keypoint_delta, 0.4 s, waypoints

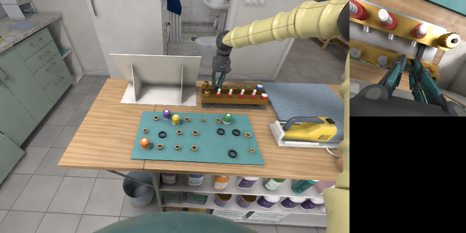R 232 543 782, 0 100 0, -100 0 4, 19. Base. Camera 622, 0 72 70, 100 0 0

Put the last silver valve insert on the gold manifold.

R500501499510501500488501501 B500500500
